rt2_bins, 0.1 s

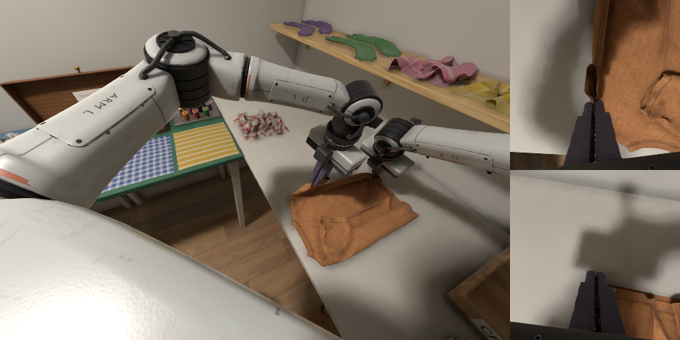R 680 -209 817, 45 -29 -85, -62 -78 -7, 3. L 503 -12 872, 9 3 -100, -56 -82 -8, 3. Base. Head 24 49. Camera 141 32 1282, 60 26 -76, 41 -91 0

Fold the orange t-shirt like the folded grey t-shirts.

0 126 126 129 131 126 130 255 122 122 131 129 124 128 255 128 128 128 128 128
